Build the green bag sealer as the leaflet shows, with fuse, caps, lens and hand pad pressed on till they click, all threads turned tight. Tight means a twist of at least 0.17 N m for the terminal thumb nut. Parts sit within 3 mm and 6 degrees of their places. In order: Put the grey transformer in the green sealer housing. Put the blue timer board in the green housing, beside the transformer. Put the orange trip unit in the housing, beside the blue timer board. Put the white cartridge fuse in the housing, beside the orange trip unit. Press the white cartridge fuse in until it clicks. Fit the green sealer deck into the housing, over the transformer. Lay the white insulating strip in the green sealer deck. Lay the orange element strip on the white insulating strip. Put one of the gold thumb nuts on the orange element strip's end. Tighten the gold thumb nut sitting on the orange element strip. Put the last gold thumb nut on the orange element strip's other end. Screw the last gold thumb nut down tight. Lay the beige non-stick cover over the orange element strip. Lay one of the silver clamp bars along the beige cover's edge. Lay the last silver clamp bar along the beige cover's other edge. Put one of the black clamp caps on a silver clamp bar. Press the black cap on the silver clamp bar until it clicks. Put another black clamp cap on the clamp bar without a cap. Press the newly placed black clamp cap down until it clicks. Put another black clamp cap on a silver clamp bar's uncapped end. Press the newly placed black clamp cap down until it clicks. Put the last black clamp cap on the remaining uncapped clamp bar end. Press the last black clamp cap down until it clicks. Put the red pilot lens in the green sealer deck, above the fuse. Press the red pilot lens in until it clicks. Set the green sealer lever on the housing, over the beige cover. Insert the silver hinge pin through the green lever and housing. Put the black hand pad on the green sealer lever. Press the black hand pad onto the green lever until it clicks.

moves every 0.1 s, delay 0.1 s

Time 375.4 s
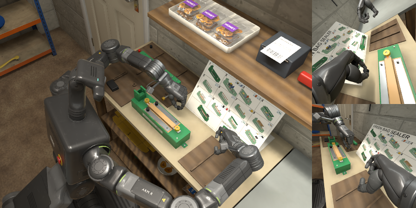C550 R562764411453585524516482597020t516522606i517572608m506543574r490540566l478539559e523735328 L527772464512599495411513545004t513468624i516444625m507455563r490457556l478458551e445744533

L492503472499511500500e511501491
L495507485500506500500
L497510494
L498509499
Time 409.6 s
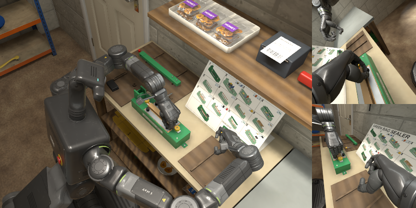C550 R562764411453585524516482597020t516522606i517572608m506543574r490540566l478539559e523736328 L514780445502600499435501576003t516467624i516442625m507455562r490457555l478458550e453747526

hold
Lt500493498i501506498
Lt500499500i500501500
Lt500501500i500499500
Lt500502500i500499500
Lt500502500i500498500
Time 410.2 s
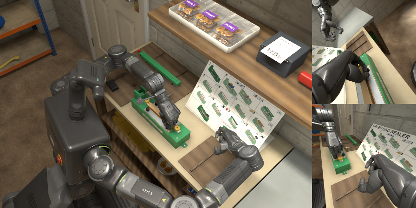C550 R562764411453585524516482597020t516522606i517572608m506543574r490540566l478539559e523735328 L514780445502600499435501576006t516469625i516441626m507455562r490457555l478458550e453747526

Lt500502500i499497500
L498499500t500504500i499495500m500500502r500501502l500501501
Lt500503500i499495500m500501507r500502506l501502505
Lm500501505r500502504l500502504
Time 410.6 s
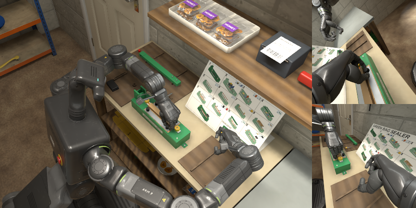C550 R562764411453585524516482597020t516522606i517572608m506543574r490540566l478539559e523735328 L514780445502600499435501576011t515472625i515437625m507455563r490457557l478459551e453747526

Lm500501507r500503504l501502506
L499497500m499500505r500502504
L499492500m499500505l501500504
L499488499t500494500i501506500m500500503r500499504
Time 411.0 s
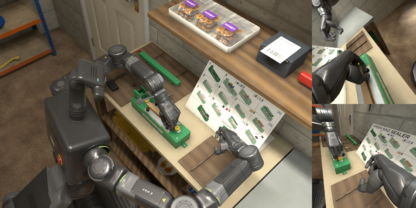C550 R562764411453585524516482597020t516522606i517572608m506543574r490540566l478539559e523735328 L514780444502600499435501576012t515473625i515434626m506456572r490461563l479461558e453747526

L499487499501500501500m500500502
L499491498i500506500l500500501
L499496499500500501500t499495500i500506500
Lt499495500i500506500
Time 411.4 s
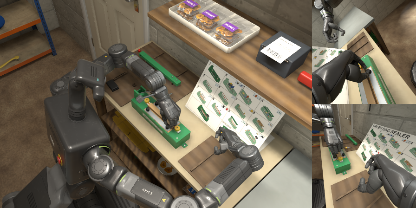C550 R562764411453585524516482597020t516522606i517572608m506543574r490540566l478539559e523735328 L514776444501600500435500576004t515467625i516440626m506456574r490460566l479460559e454744525

Lt500495500i501506500
Lt500494500i501506500
Lt500494500
Lt500497499i500504499
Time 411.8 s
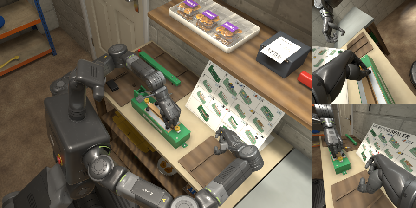C550 R562764411453585524517482597020t516522606i517572608m506543574r490540566l478539559e523735328 L514776444500600500435500576000t515461625i516447626m506456574r490460566l478461560e454744525

Lt501493497i501508497m500500499r500500499l500500499
L499501500t501494498i501506498m500500497r500500497l500500498
L499503500i501504499l501500497
L498505500t500495499i500501500l501500498
